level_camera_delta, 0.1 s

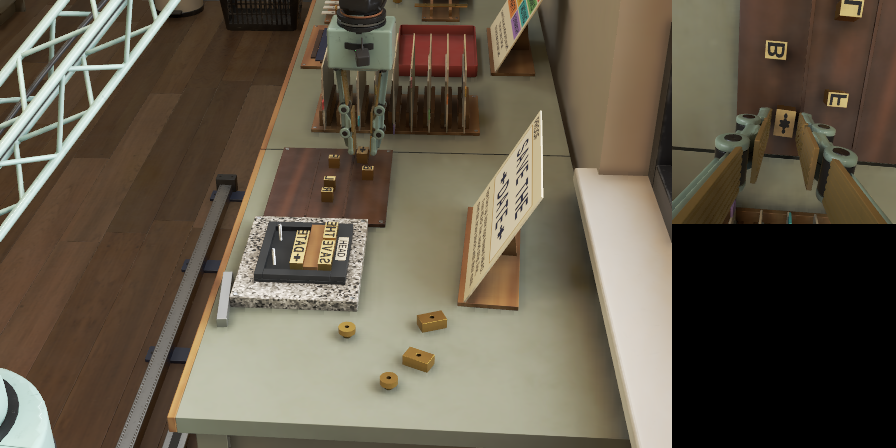R 34 882 1786, 0 100 0, -99 0 15, 29. Base. Camera 923, -1 51 86, 100 2 0

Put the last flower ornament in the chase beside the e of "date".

R500500500500500500483 B500500500
